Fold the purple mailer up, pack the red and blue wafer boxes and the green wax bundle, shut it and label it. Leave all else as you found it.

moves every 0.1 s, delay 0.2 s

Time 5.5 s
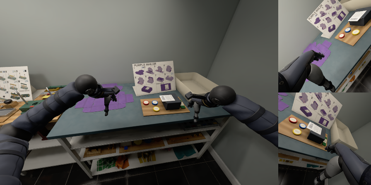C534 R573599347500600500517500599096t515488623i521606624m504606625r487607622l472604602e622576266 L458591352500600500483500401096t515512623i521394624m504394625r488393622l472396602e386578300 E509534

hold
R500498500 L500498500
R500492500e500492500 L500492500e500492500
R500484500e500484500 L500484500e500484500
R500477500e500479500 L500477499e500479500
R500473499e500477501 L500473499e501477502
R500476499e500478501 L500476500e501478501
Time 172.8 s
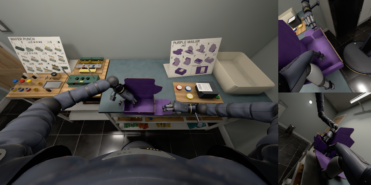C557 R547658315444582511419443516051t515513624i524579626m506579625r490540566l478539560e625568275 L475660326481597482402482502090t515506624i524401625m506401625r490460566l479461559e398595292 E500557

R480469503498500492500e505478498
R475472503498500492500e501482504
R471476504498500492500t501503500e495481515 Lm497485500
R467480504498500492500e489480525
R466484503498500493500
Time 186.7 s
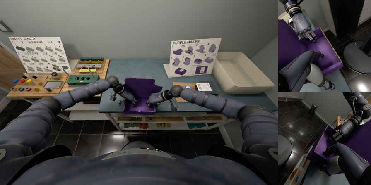C557 R522660326495600504400495505020t515527625i524562626m506562625r490540557l479539559e611591283 L475660327481597483402481501091t515506624i524401625m506400626r490460566l479461559e398595293 E500557

R504510500i500494500m500495500 L505509497508502504500
R504507500i500494500m500495500 L506506497509501504500
Rm500495500 L503500497512501503500
R503508501t500505499i499497499m500499499 L500490496514501503500m500485498
R502504501t501516496i498493497m499495497r500500503l500500499 L497475496510500502500
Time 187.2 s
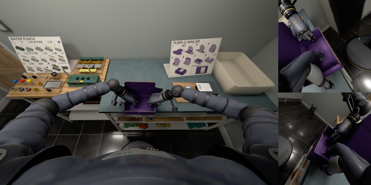C557 R522659324495600503400494506009t515529625i524553626m506554626r490540561l479539559e612591281 L477659326480598498402480499091t515506624i524401625m506400627r490460566l479461559e395595290 E500557

R502501501t503528490i497487494m499490494r500501501l501500497 L495463496m500507499
R501501501t504533485i496483491m499486491r500501498 L489458496m500511500e484478502
R501501501m499487492l501501497 L484457493m500510500
R500501504t504533485i495483492m500486492r500501497l501501498 L477463491
R500500509t504531486i497480491l500500498 L473472491
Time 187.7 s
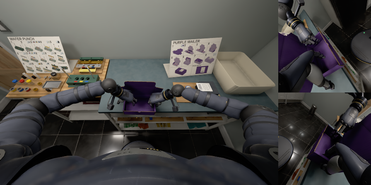C557 R522658324495600501400495506003t515533624i522551625m504552624r490542560l479539556e611590280 L473642322478597510402478497092t515506624i524401625m506397625r490460566l479461559e386586288 E500557

R499500514499499500500r500501497l500500498 L480485494
R499500519t503532486m501487493l500500498
R500501523500498500500
R501501524l500501498e489499513
R500501520500499500500
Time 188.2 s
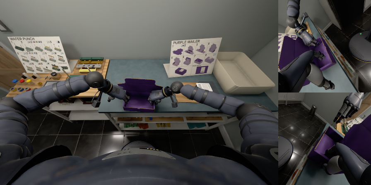C557 R523658331495600500400495505003t515533624i524551626m506552624r490543557l479540553e607591285 L464632320478597510403478497091t515506624i524401625m506400625r490460566l479461559e380581284 E500557

R500500515500499500500
R500500508i495483492r500500499l500501499
hold
R500501500
hold
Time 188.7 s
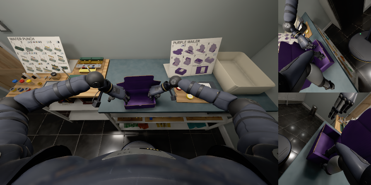C557 R523658339495600500400495503003t515533624i523550626m509552624r490543556l478541551e604591289 L464633320478597510403478497091t515506624i524401625m506400625r490460566l479461559e380581284 E500557

hold
hold
R500500499 L499500499
R500500498 L499500498
Rt505533485m496486492
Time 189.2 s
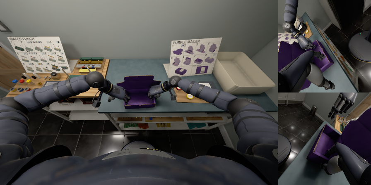C557 R522658339495600500400495503003t514533624i523550626m509552624r490543556l478541551e604591288 L464633320478597510403478497091t515506624i524401625m506400625r490460566l479461559e380581284 E500557

R500500499
hold
L500500500
Rt503524492i497488495m498490495 L499499500500499499500t500494500i500506500m500506500
Rt501507498i499496499m499497499 L497498502499493496500t500487500i500513500m500513500
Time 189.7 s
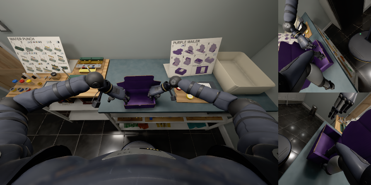C557 R522658338495600500400495503003t514533624i523551626m508552624r490543556l478541551e604591288 L464633319478597510403478497091t515506624i524401625m506400625r490460566l479461559e379581283 E500557

R500499500t500499500i500501500m500501500 L494497504498486494500i500513500m500513500
R500495499t500498500i501502500m500502500 L492496506498483493500t500489500i500513500m500512500
R500488497t500497500i500506501m501503500 L492496505497484493500t500488500i500513500m500512500
R500477494t500497499i500506500m501505500r500500501 L492496505497484493500t500488500i500505500m500511500
R501468492t501490499i502521498m500515500r500497503l501498503 L492496505498483492500t500497500i500505500m500505500
